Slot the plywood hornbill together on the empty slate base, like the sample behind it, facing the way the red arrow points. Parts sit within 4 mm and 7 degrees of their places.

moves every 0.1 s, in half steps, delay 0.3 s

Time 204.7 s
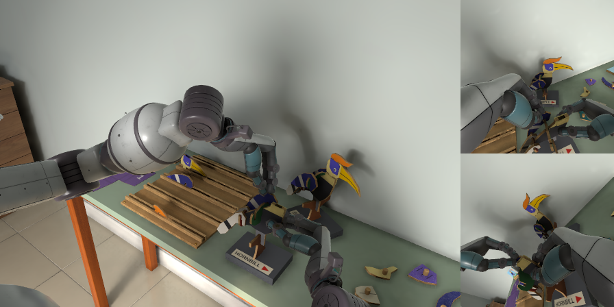C530 R531639413425500566566515574001t521544653i534563654m509568654e517684259 L524622425523596485439502421000t520448653i533437654m509433655e402630447

L502514496
hold
hold
L504512495502500503500
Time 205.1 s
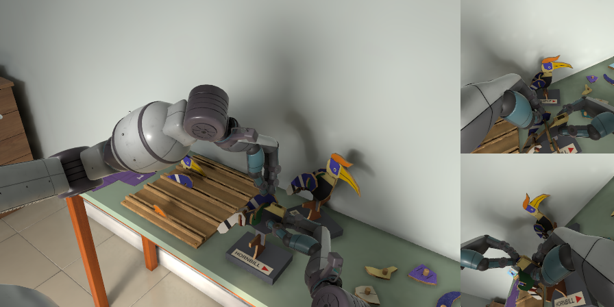C530 R531639413425500566566515574001t521544653i534563654m509568654e517684259 L524622424520597487439502421000t520448653i533437654m509433655e404629447

L504510495503502505500
L507508493505502508500
L507506493506500510500e520478501
L508506490508500512500
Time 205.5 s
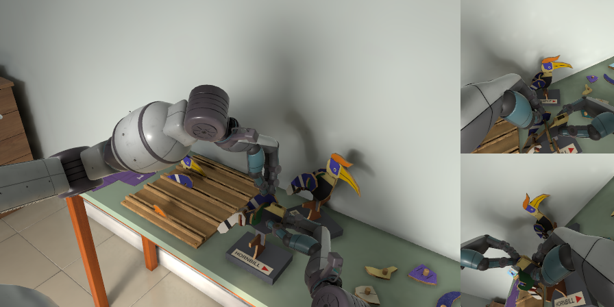C530 R531639413425500566566515574001t521544653i534563654m509568654e517684259 L524623424519597488439502421000t520448653i533437654m509433655e404629447

L509504492510500512500
L509504492510502512500
Rt504516495 L509504492509500513500
L507506493506500510500
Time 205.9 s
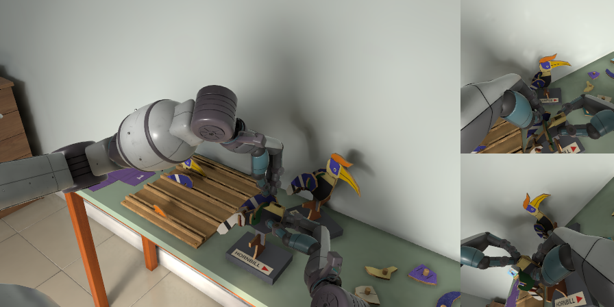C530 R530639413425500566566515574001t521544653i534563654m509568654e517684259 L525623423513599493438502421000t521448653i533437654m509433655e408624447

L505508497504500507500
L502510499
hold
L499510498
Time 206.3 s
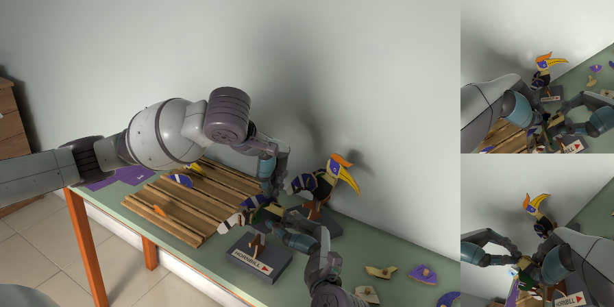C530 R530639413425500566566515574001t522544653i534563654m509568654e517684259 L526623422505600499438502422000t521448653i533437654m509433655e414620447

hold
hold
hold
hold
